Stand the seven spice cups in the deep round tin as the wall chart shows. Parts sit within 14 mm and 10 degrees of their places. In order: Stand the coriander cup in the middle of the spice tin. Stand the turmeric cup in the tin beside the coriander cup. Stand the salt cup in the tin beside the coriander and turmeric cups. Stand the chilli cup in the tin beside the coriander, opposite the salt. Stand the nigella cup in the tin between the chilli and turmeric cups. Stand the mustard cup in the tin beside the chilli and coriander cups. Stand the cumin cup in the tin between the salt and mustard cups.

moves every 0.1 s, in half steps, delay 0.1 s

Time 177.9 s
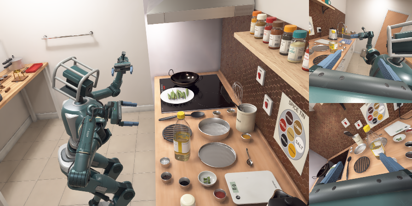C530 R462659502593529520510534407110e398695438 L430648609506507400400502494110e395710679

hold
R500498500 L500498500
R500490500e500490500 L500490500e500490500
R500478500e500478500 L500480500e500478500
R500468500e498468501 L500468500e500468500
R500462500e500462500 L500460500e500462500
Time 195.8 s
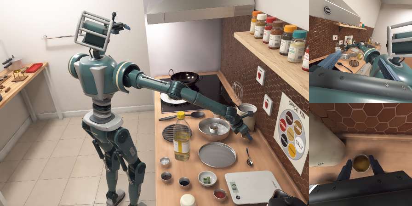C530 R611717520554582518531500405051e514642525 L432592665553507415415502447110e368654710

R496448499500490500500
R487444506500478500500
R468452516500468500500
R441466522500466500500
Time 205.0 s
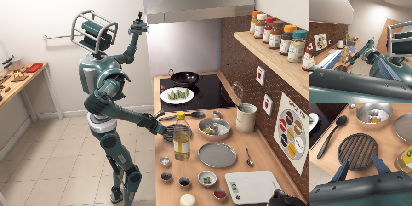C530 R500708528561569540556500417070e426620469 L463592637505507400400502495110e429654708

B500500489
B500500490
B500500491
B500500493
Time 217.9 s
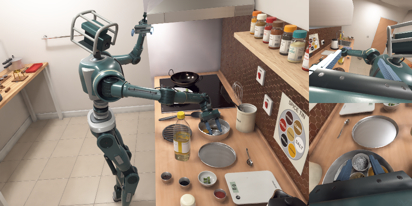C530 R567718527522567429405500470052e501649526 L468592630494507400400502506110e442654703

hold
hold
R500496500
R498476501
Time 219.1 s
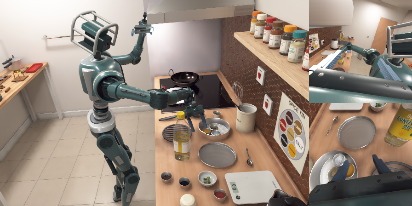C530 R541708526525579444408501460070e491639499 L468592630494507400400502506110e442654703

R390506472516494510500
R392506466515496508500
R394506461514496509500
R396506453511496508500
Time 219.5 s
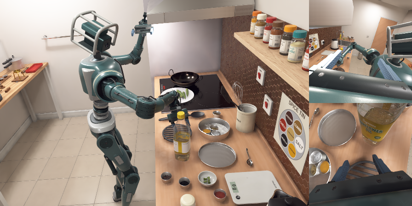C530 R518708519523586455410501456070e476639482 L468592630494507400400502506110e442654703

R400506447511496508500
R407504438510498506500
R414502430510498506500
R428502418507498505500
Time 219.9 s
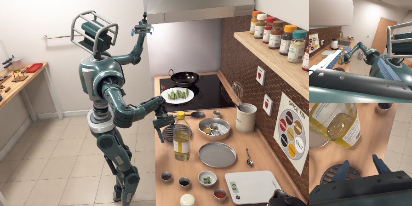C530 R497709507521590462411501454070e453640468 L468592630494507400400502506110e442654703

R444502407505498504500
R464502397505498504500e368490495
R482502392e394496504
R499502390501496502500e424496510
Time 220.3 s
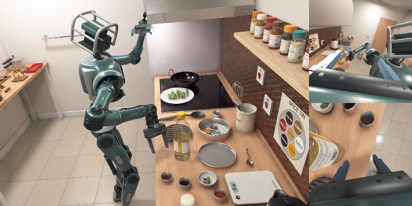C530 R487709487519592466412500452070e422637463 L468592630494507400400502506110e442654703

R512502390498494501500e452494507
R526500391497494499500e482496505
R537500395497492499500e500498500
R553498402496490497500e520502496
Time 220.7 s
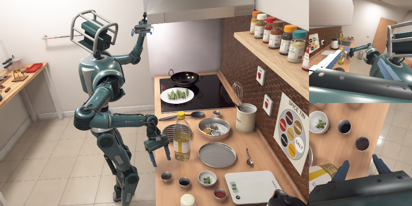C530 R490709464520592466414500449070e410636465 L468592630494507400400502506110e441654703

R565498409494488497500e539506493
R577496419493486495500e555506494
R588496427493484495500e565506495
R595494436493482495500e573508498
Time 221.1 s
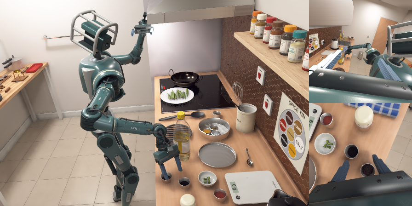C530 R504708444526590465419500441070e418637463 L468592630494507400400502506110e441654703

R601494443490480494500
R605494451489480492500
R608494457491478491500
R609494463491476491500
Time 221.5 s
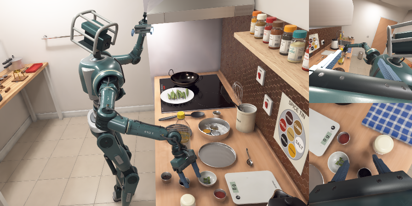C530 R526707432535587464428500430070e434638464 L468592630494507400400502506110e442654703

R603494468491478491500
R584496479494482492500
R561496486495488496500
R535498493496494497500
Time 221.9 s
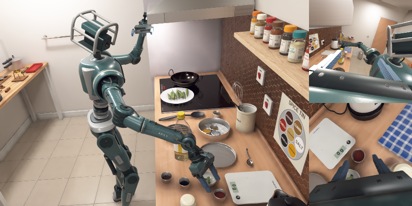C530 R545707425545583466439500421070e452639468 L468592630494507400400502506110e441654703

R517500498
hold
R501500502
hold
hold
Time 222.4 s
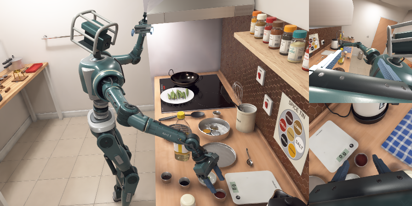C530 R548706425546582465440500420070e456639470 L468592630494507400400502506110e441654703

R504512500
R508528498500500500493
R512542496
R512544493500500500492
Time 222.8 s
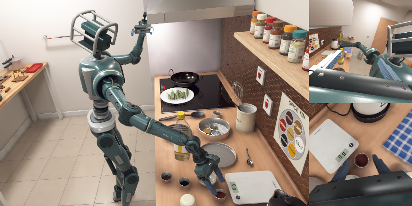C530 R549710425546582465440500420066e459640471 L468592630494507400400502506110e441654703

R511536494
R507526496
R504514498
hold
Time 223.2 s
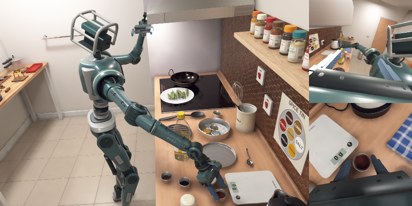C530 R551717424546582465440500420062e465642474 L468592630494507400400502506110e442654703

hold
R500498500500500500482
hold
R500500500
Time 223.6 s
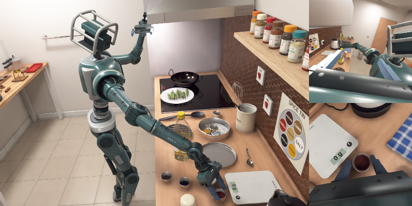C530 R551717423546582465440500420054e465643474 L468592630494507400400502506110e441654703

hold
hold
hold
R500500500500500500490
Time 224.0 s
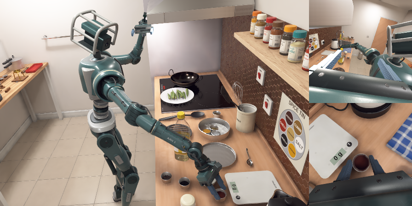C530 R551717423546582465440500420051e465643474 L468592630494507400400502506110e442654703

hold
R501502502
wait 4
R500478500
R496454500
R471442506500494500500
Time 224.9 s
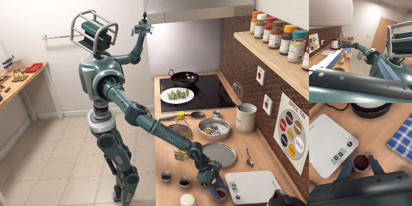C530 R551716424546582465440500420051e464642474 L468592630494507400400502506110e441654703

R442448515502490499500
R415468520502490499500e382492460
R398486524503492501500e377502468
R391498528503494501500e373502478
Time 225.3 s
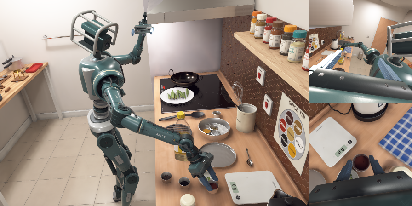C530 R540705426548582468445500417051e446639466 L468592630494507400400502506110e442654703

R389504529e377500490
R391506533500500500500e385498500
R393504538501506502500e395496507
R398504551501512502500e401492514
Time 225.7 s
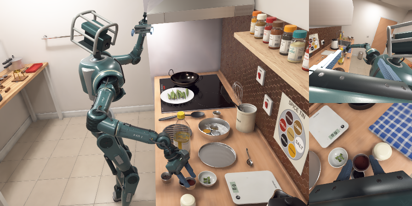C530 R518705432549581469447500416051e421639463 L468592630494507400400502506110e442654703

R406504563502516499500e413494519
R418504577502520499500e427504520
R433504587503524501500e452508516
R447504598501530502500e480514508
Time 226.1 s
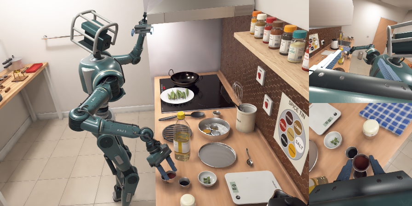C530 R498705445545581464437500422051e402639467 L468592630494507400400502506110e442654703

R459502603501534502500e504520500
R473502604500536500500e537520489
R484502603500538500500e569524482
R492500601500540500500e604520479
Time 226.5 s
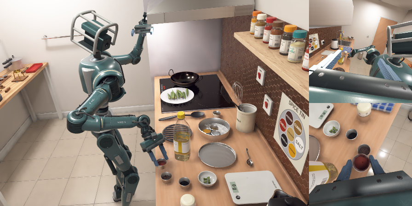C530 R489706466535582454421500439051e401642467 L468592630494507400400502506110e442654703

R498498600500540500500
R506498597500538500500e663482491
R514498596500538500500e686468511
R525500600501538502500
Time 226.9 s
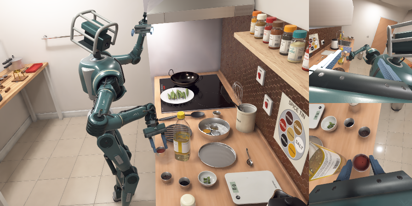C530 R488705487522582446407501464051e428643463 L468592630494507400400502506110e441654703

R536498599500538500500
R549496594500536500500
R563494589500534500500
R575492578500528500500e609476583
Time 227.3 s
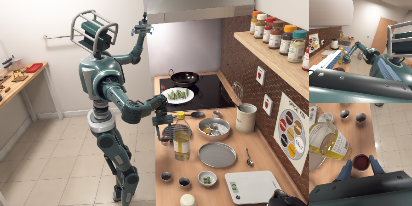C530 R496705508506582442400500490051e466637474 L468592630494507400400502506110e441654703

R585492568501522497500e587480581
R594492554501516497500e566486574
R598494545502510499500e556490572
R604490543e551496571
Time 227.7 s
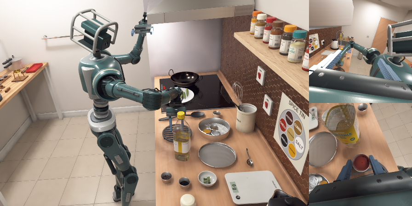C530 R513704523495582442400500508051e486633492 L467592630494507400400502506110e441654704

R605490544499498498500e545496573
R602498548499492498500
R602500553499488498500
R600500556499482498500
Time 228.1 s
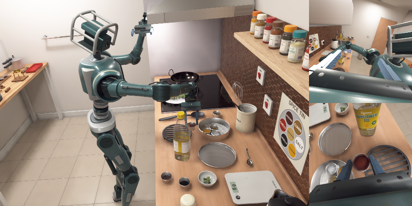C530 R535703533495582443400500508051e496633508 L467592630495507400400502506110e442654703

R595504561499476498500
R593508566499474498500e523516601
R585510566499474498500
R565508554499476498500
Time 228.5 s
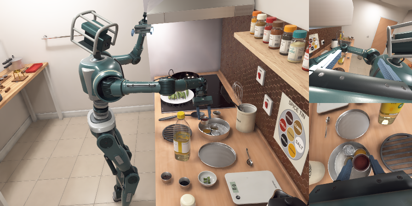C530 R556703546503582443400500494051e502636529 L468592630494507400400502506110e442654703

R545508538500482500500
R526506520
R512504510
hold
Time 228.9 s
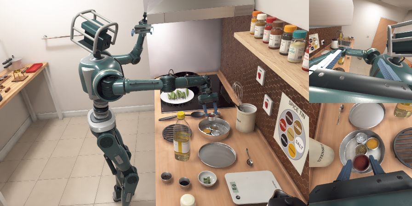C530 R566705555510582444402500482051e503640543 L468592630494507400400502506110e441654704

hold
hold
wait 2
R501498497
hold
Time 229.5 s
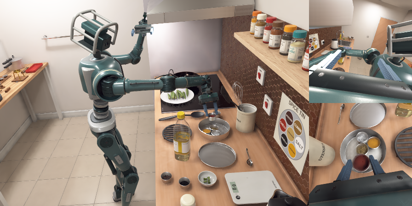C530 R566705555510582444402500482051e503640543 L468592630494507400400502506110e441654704

hold
hold
R500518500
R501538502
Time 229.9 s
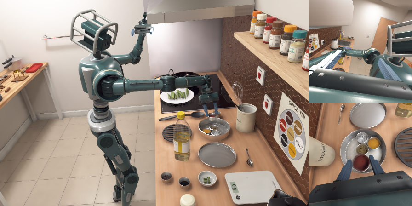C530 R567705555510582444402500482051e503640543 L468592630494507400400502506110e441654704

R499554503
R500554504
R500544500
R500528500
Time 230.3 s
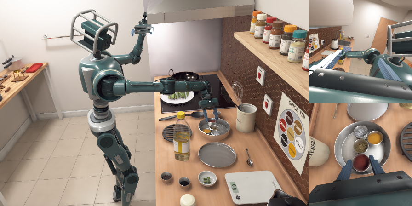C530 R566716555510582443402500482051e502646546 L468592630494507400400502506110e441654704

R500514500
hold
hold
hold
R501508502502500499510
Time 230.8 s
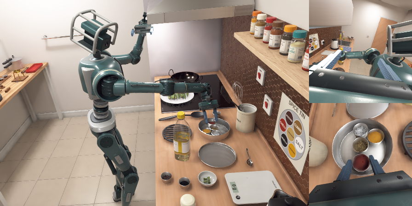C530 R567718555510582443402500482051e502648548 L467592630494507400400502506110e441654704

R501508502502500499505
hold
R500498500
R498484501
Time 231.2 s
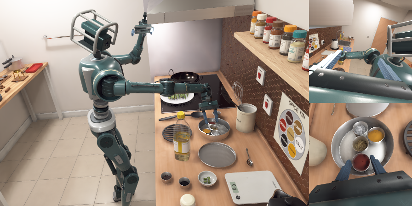C530 R567719555510582444402500482056e502649548 L468592630494507400400502506110e441654704

R499464503
R484452499501502502507
R454452490504504503500
R425464478507506501513e499452399 Le502500499
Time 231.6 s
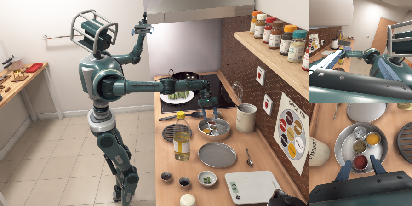C530 R564712556509582444401500483061e503645544 L468592630494507400400502506110e441654704

R407484465507508501500e490462390
R397498459508506503500
R394502458508504503500
R396502457508504503500
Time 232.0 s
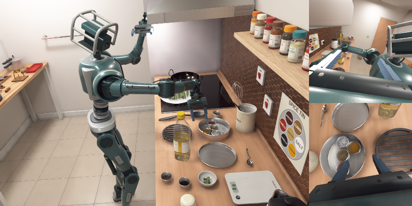C530 R545707549508585449401501486070e501637522 L468592630494507400400502506110e442654703

R398504456508502503500
R399504454508500503500e458494416 Le500500500
R401504450506496503500e451496415
R404504442507494505500e440498416
